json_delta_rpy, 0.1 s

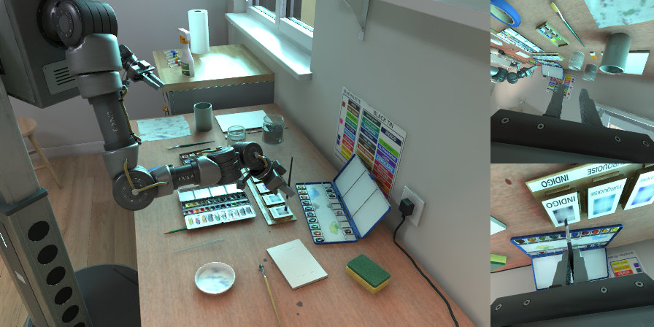R 397 -617 95, 53 -42 -74, 63 77 1, 6. L 581 104 223, 12 -87 -47, 98 18 -9, 26. Base. Camera -455 -1044 786, 70 48 -53, 57 -82 0

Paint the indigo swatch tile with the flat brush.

{"right": {"position": {"x": 1.2, "y": -0.1, "z": 0.0}, "grip": 0.00}}
